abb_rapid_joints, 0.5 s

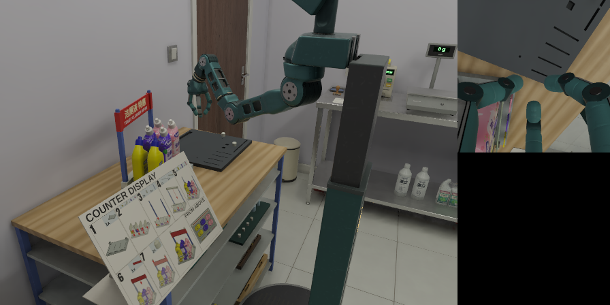R joints 24 57 81 12 -105 163, 593 -213 235, -10 -4 -99, -100 2 9, 30, tips 0 -23 153, 20 11 152, -20 12 153. Torso joints 672. Base. Camera -205 1092 718, 41 -82 -41, -89 -45 2
MoveAbsJ [23.7,57.1,80.9,11.5,-104.7,162.7], vmax, fine, tool0;
g_MoveTo 29.6;
Set_thumb [0.0,-23.1,152.7];
Set_index [19.8,11.4,152.2];
Set_middle [-20.3,11.7,152.6];
Set_torso [671.9];
Set_base [0.0,0.0,0.0];

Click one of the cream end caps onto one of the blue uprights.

MoveAbsJ [36.3,50.2,78.0,16.5,-95.1,156.6], vmax, fine, tool0;
g_MoveTo 29.7;
Set_thumb [0.0,-22.8,152.7];
Set_index [19.5,11.3,152.1];
Set_middle [-20.5,11.5,152.6];
